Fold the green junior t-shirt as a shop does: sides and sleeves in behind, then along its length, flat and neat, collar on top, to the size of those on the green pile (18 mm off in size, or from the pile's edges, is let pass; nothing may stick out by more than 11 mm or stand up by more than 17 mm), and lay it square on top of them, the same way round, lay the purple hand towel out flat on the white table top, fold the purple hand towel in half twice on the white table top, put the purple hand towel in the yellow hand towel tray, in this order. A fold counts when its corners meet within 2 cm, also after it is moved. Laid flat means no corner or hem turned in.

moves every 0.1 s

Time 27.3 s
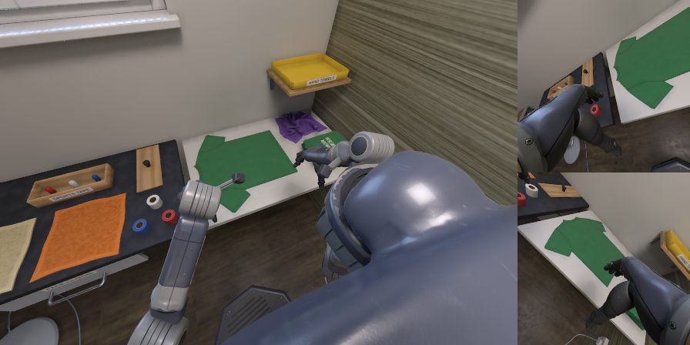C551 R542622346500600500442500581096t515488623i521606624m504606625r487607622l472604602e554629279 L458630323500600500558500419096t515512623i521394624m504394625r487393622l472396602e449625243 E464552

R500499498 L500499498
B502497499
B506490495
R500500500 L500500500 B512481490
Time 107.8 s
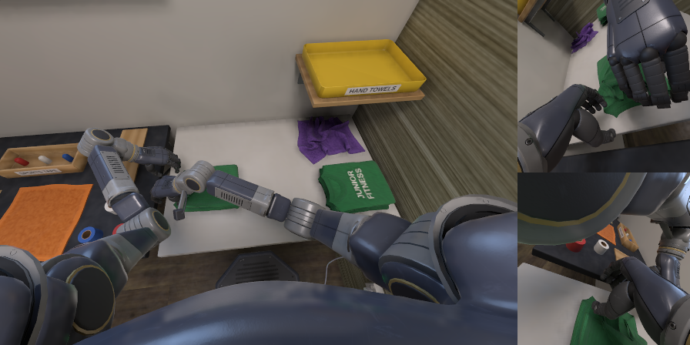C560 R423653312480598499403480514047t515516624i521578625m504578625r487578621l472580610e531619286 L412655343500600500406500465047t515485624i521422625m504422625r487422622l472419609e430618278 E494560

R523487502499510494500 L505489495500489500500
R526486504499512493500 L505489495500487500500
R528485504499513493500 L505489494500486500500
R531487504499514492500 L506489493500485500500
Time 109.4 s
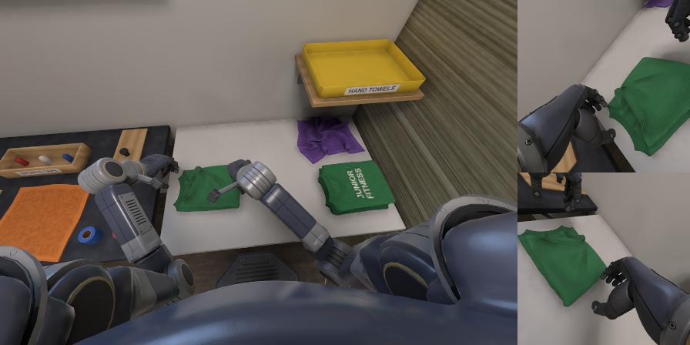C559 R484643325500600500457500590047t515516624i521578625m504578625r487578621l472580610e551629261 L422643330500600501478501403047t515485624i521422625m504422625r487422622l472419609e447629249 E494560

R528499507500513500500 L506499493500488500500
R525499506500511500500 L506499493499489500500
R521500504500509499500 L505499494499491500500
R513500503
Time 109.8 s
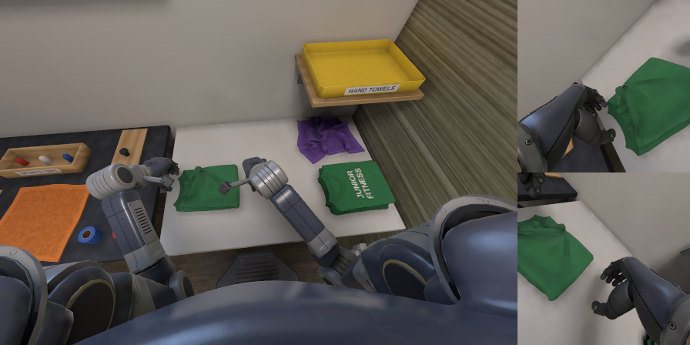C559 R494643327500600500472500596047t515516624i521578625m504578625r487578621l472580610e552630256 L424643328500600500493500400047t515485624i521422625m504422625r487422622l472419609e448630243 E494560

R504500500500502500500 L501500498
hold
hold
hold
hold
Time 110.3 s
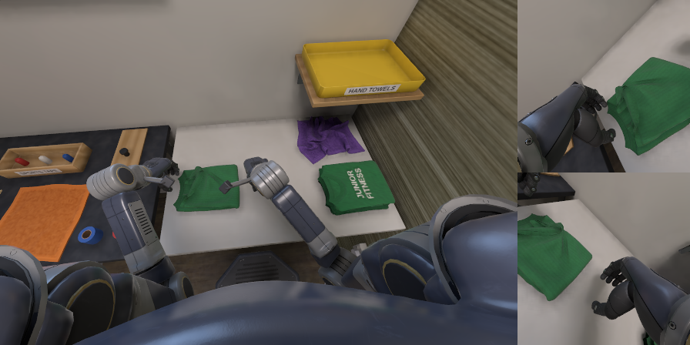C559 R495643327500600500473500596047t515516624i521578625m504578625r487578621l472580610e553630256 L425643328500600500493500400047t515485624i521422625m504422625r487422622l472419609e448630242 E494560

L502499501501503500500t500495500i500504500m500504500r500505500l500505500
L504499504501506500500
L505500505500508500500i500504500m500504500r500505500l500505500
L506500505500509500500t500501500i500499500m500499500l500503500
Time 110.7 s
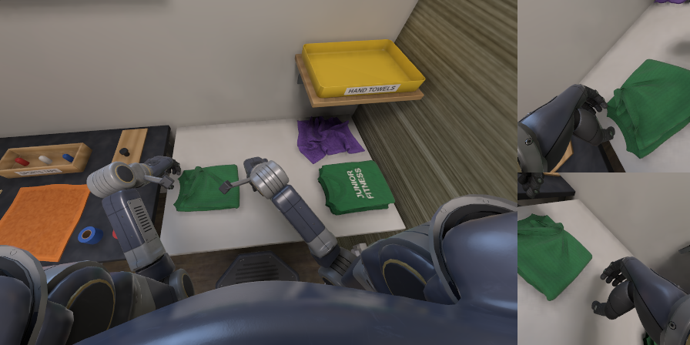C559 R495643327500600500473500596047t515516624i521578625m504578625r487578621l472580610e553630256 L426643329500600500485500401039t515480624i521426625m504426625r487426622l472424609e448630244 E494560

L506500506500510500500t501490499i500505500m500502500
L506500506500511500500t500498500i500502500m500503500r500501500
L507501507500512500500t501489498i500506499
L507501507500513500500t502477493i499513497m500508498
